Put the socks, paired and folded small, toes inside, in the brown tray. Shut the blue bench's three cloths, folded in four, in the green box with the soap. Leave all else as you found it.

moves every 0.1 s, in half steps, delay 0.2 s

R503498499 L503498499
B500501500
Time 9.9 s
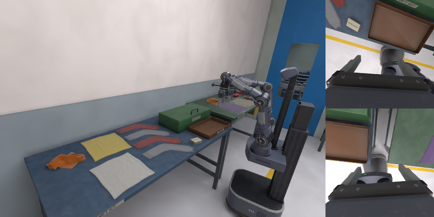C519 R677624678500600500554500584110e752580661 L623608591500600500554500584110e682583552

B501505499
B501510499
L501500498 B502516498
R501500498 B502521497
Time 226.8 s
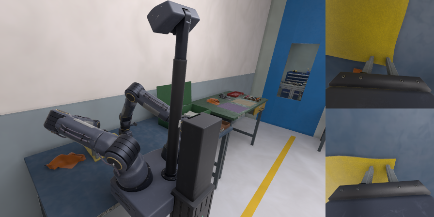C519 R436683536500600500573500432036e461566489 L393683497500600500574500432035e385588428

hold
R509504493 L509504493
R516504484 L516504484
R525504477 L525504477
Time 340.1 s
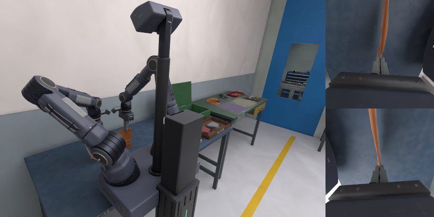C519 R441640516500600500429500571002e490525490 L404640479500600500571500429002e383549411

hold
hold
hold
hold
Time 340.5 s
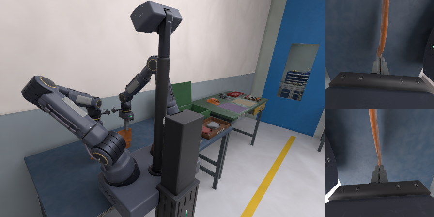C519 R441640516500600500429500571002e490525490 L404640479500600500571500429002e383549411

hold
hold
R502512501 L503512499
R502526501499500497500 L503524499498500499500
R502534501497500497500 L502534501497500497500
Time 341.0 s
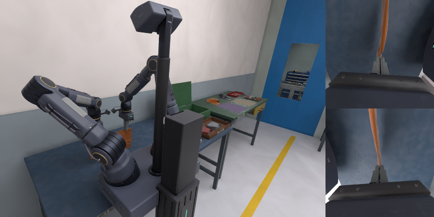C519 R441640516500600500429500571002e490525490 L404640479500600500571500429002e383549411

R500536500495500496500 L500536500495500496500
R499536502495500496500 L497538501495500496500
R495536507495500496500 L494536506495500496500
R490536511496500494500 L490534511496500494500
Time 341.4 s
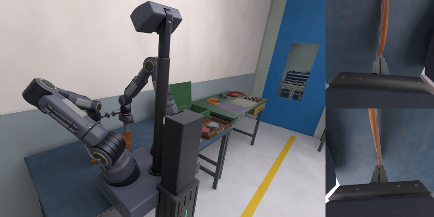C519 R441646516502600498429503571002e485528492 L404646479502600498571497429002e380552414

R483536517494500494500 L483536517494500494500
R478536522494500494500 L478536522494500494500
R474536527494500494500 L474536527494500494500
R470536530494500494500 L470534530494500494500e478552533
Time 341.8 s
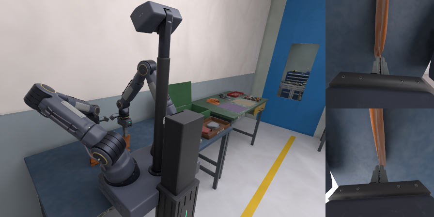C519 R440653518506600495429508570002e476533496 L402653481506600494570492429002e377559419

R469534534494500494500 L470534532494500494500
R469534534492500493500e454552528 L468534531492500493500
R470532532492500493500 L470532532492500493500
R470530530494500494500 L470530530494500494500
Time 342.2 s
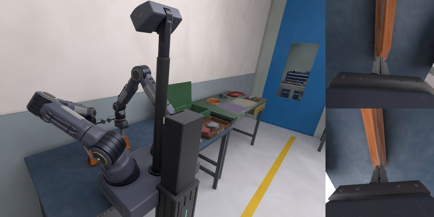C519 R432662525511599489430516570002e466542503 L395662488511599489570484430002e372569426

R474530527494500494500 L474530527494500494500
R476530526492500493500 L474530525494500494500
R476530527492500493500 L476530526492500493500
R476528527492500493500 L474528527492500493500
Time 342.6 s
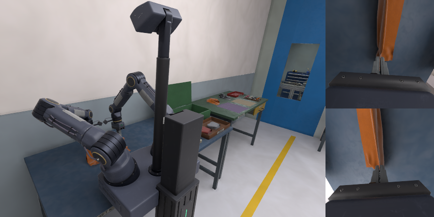C519 R426668531517597484431523569002e459553509 L389668494517597483569477431002e371578433

R474528525493500491500 L474528527492500493500
R474530527491500490500 L474530527491500490500
R476528526493500491500 L476528526491500490500
R479526524492500493500 L478526522492500493500
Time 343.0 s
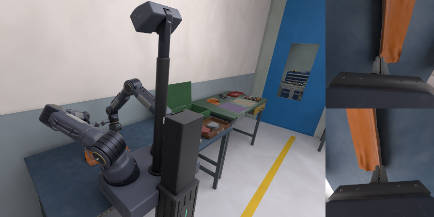C519 R421675537522595478433532567002e453565515 L383675500522595478567468433002e372587441

R481522519494500494500 L480520521494500494500
R484518516494500494500 L483516517495500496500
R487512512495500496500 L489512513495500496500
R493506508 L494508506
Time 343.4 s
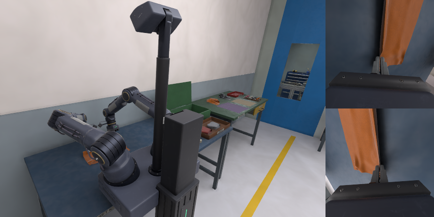C519 R416680542528592472435539565002e449579520 L378680505528592472565460435002e375597449

hold
hold
hold
R503500499500500500516 L501502498500500500516
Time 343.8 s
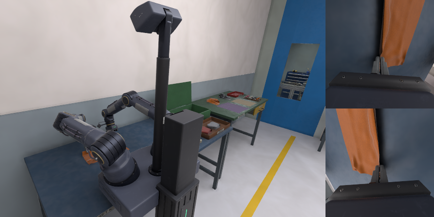C519 R413682544530591470436542564002e448585522 L376682507530590470564457436002e377601453

hold
hold
hold
R503498499 L503500497
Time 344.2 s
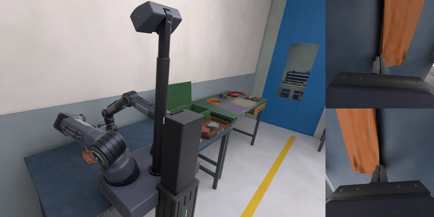C519 R414682544529591470436542564005e448585522 L376682507530590469564457436002e377601454

hold
L503496499501500503500
R500496500505500504500 L499496502504500506500
R497494501508500507500 L497494503509500510500
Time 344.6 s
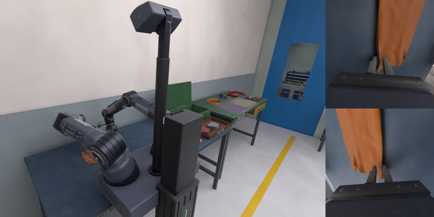C519 R414682544530591470436542564018e448585522 L376682507530590470564457436018e377601453

R494494504512500513500 L494496504512500513500
R492498510516500516500 L493498508516500516500e488482475
R486500516519500519500 L488500515519500517500
R483502517520500522500 L483500517521500520500
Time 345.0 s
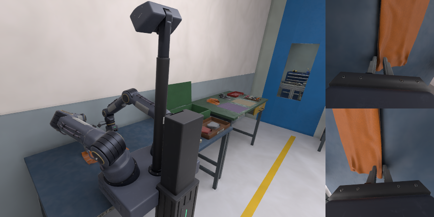C519 R413682545524594476433534567018e449581520 L375682508523594476566466433018e376597451

R483502519522500522500e500472481 L481502519521500520500
R483502519521500520500 L483502517521500520500
R485500514516500516500 L487502514517500517500
R490498509512500513504 L490500509512500513504
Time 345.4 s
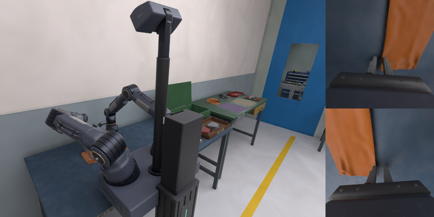C519 R409682549509599490430514570018e450573517 L372682512510599490570486430018e373593446

R497486503508504507500 L495490502507500509500
R503472499505508504508 L497476497504500506508
R505456498503512503500 L500462494503500503500
R503446497503516503508 L499450491503500503504
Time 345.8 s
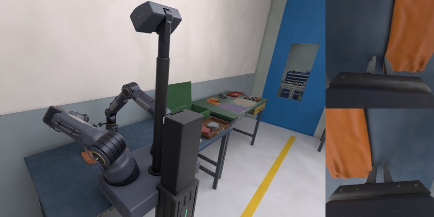C519 R407681551502600498431503572018e450570515 L369682513502600498570497429026e373589444

R506450496503520503500 L500448489
R506460494502520501500 L498450487
R505476493500520500500 L499458485
R505490493500520500500 L500464483500500500503
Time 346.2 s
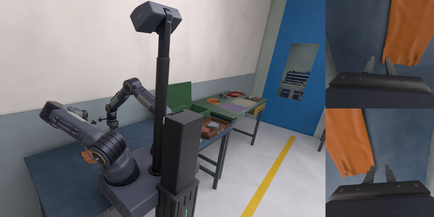C519 R408671550500600500440500580030e453562512 L369672511500600500570500429030e373582440

R505496491500522500500 L500468481500498500500e496484475
R504494489500524500503 L502468475
R503494484500526500500 L502466471500498500500
R502496482500526500500 L505466468500498500500
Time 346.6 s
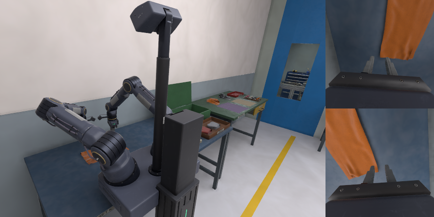C519 R408669548500600500453500588030e454559509 L368665508500600500571500430033e372577436

R502496482500528500500 L504468465
R501496479500528500500 L504468463500498500504
R502496477500528500500 L506468460500496500500
R502498477500530500500e490502475 L508468458500496500505
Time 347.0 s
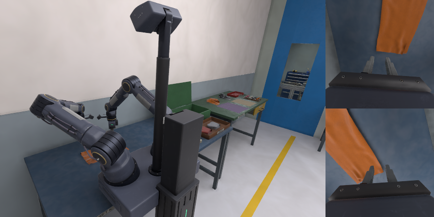C519 R408668545500600500471500596033e453558506 L369658501500600500572500430033e372571429

R500498475498530499500e488502473 L507470456500496500500
R499496472498532499503 L508470454500496500506
R499496472500532500500 L508470454498496499500
R499496472500532500500 L510470453498496499500
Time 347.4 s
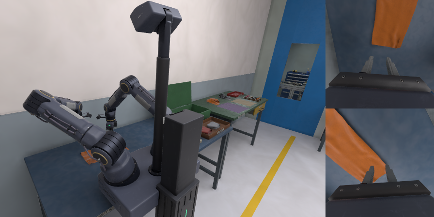C519 R408668540500600499492501600033e451557500 L369652492500600500574501433040e373565421

R499498472500530500500 L508472452500496500500
R499498472500530500500 L508474452500496500500e512478453
R498498470500532500500 L508474452500496500500
R498496470500530500500 L510474453500496500503
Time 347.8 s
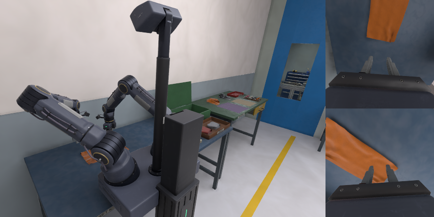C519 R407668534500600500515500599036e450557495 L371646483500600500576500435040e376558412

R499496472500530500500 L511474451500496500500
R498498474500530500500 L510478453498496499505
R497498471499528502500 L510480455498494499500
R499498472499526502503 L510480455500494500506
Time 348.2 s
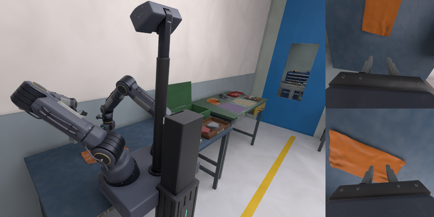C519 R406667528501600500536500593036e449556489 L372641472500600500578501437040e380552402

R498498474502526501500 L511480457500496500500
R500498477502524501500 L510484459500498500500
R498498476500522500500 L509486461500496500500
R499498478500520500500 L509486463500496500503
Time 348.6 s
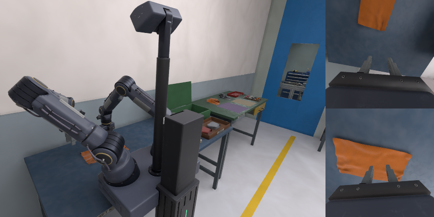C519 R405667523500600500553500585039e448556483 L374638463500600500580500440046e386546394

R498500480500520500500 L507488467
R500500481500518500500e495506477 L507490468498498499500
R500498483500516500500e497506480 L507492473498496499500
R501498485500512500500e497504484 L508494477
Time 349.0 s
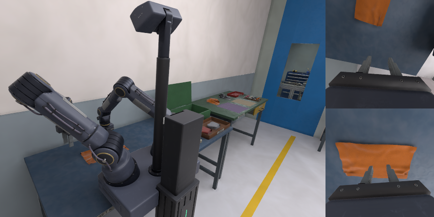C519 R404667518500600500565500576039e448556478 L375636456500600500581500441049e392542389

Re498502493 L507496487
R503498499499502502500
hold
hold
